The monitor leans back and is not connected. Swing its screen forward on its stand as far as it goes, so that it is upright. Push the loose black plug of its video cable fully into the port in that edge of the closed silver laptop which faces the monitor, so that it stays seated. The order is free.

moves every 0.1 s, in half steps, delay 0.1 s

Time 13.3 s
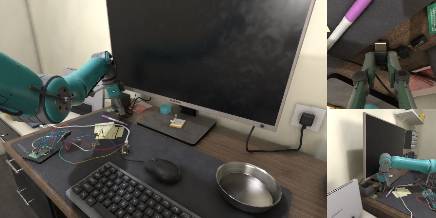C524 R456591450527596507474500596016

hold
hold
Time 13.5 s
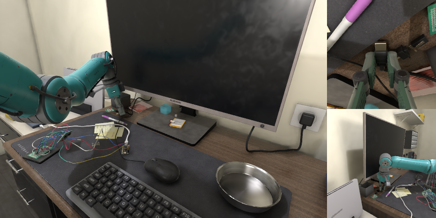C524 R456591450527596507474500596016

R498490494
R494482491502500499500
R489472491506504498500
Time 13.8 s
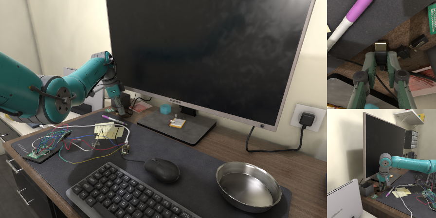C524 R456590450527596507473500596016

R487468491509506495500
R488466493515510494500
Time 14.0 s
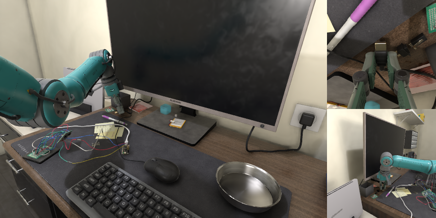C524 R455588449527596509475499597016

R487468497523514492500
R488472501528516488500
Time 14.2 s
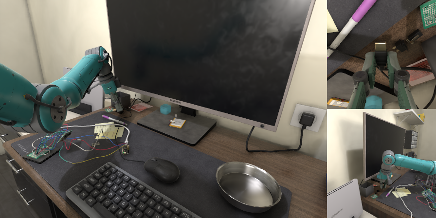C524 R453585448530595513478494597016

R488478503530518488500
R491480505530520488500
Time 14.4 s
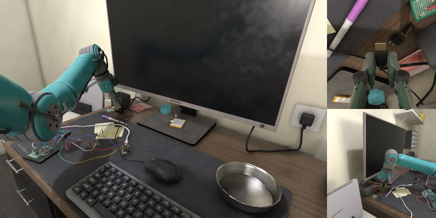C524 R452581449536591522484482597016

R489478507532520489500
R488478508532520489500
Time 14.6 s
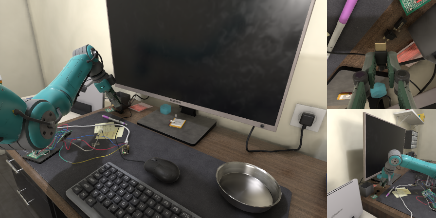C524 R451580450540587527490475596016

R488478508532520489500
R486480510532518489500
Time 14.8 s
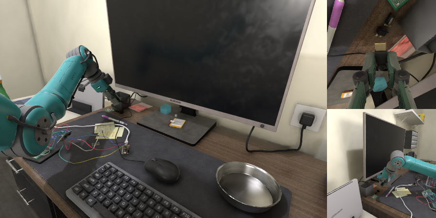C524 R450578451546582534496464593016

R487480512533518491500
R487480514535518492500
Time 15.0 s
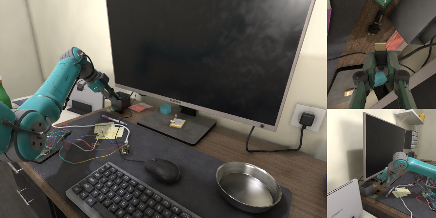C524 R448576452551576540500453588016

R486480516535516492500
R484484519535514492500
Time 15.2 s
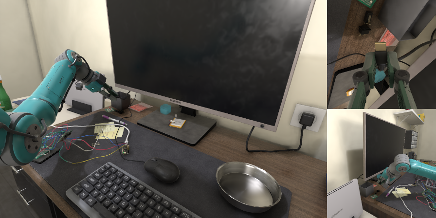C524 R447574454556569546505442581016

R482484519535512492500
R483486521538512494500
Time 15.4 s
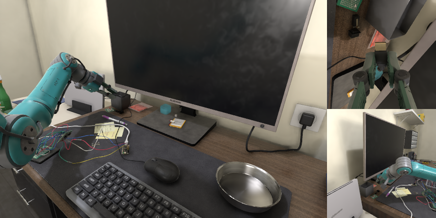C524 R445573456561561551508432573016

R482488526538510494500
R482492532538506494500
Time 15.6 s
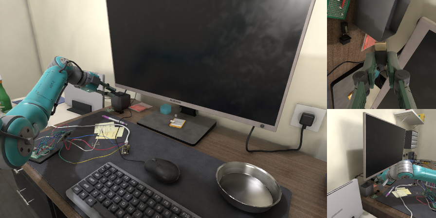C524 R443571459564552556509422562016

R481492536538502496500
R478494541539498498500
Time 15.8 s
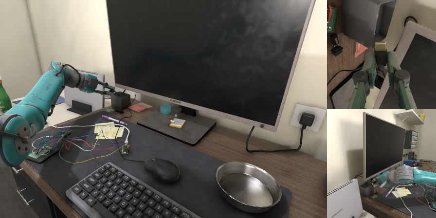C524 R441571462567543561509414551016

R475498546539496500500
R476504550535494501500
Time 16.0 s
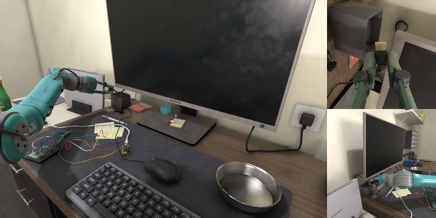C524 R439571467567533566508408538016

R476508550530490502500
R479508543523490502500
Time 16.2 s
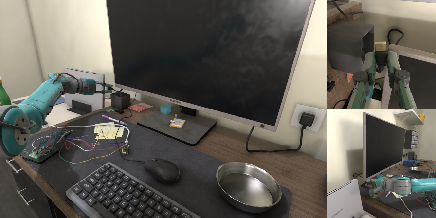C524 R436572473566524571508404525016

R482510534515492502500
R489508520509496502500
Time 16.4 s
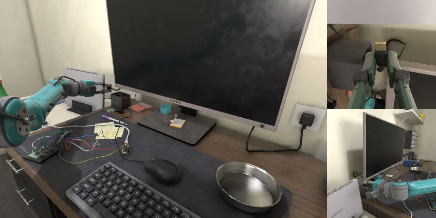C524 R434573478563518576508402516016

R496504507
hold
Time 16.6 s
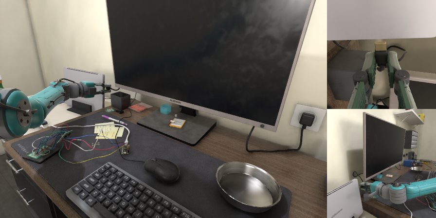C524 R432574481562515577508401513016

hold
hold
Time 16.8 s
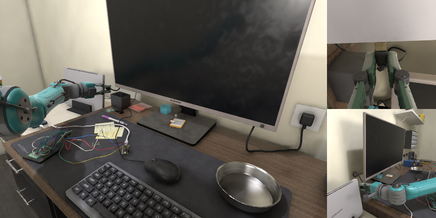C524 R432575481561515577508401513016

hold
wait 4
R499496496506498509500
